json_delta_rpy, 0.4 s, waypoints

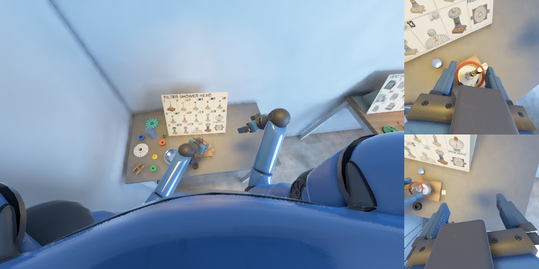R 457 -299 275, 41 15 -90, 34 -94 0, 94. L 462 -58 123, 50 -42 -76, -65 -76 0, 58. Base. Camera 95 -8 905, 48 -6 -88, -12 -99 0

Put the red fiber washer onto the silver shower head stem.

{"right": {"position": {"x": 0.1, "y": -0.2, "z": -0.1}}, "left": {"position": {"x": -1.4, "y": 0.1, "z": -47.8}, "grip": 0.74}, "base": {"forward": 0.1, "left": 0.0, "turn_left": 0.0}}
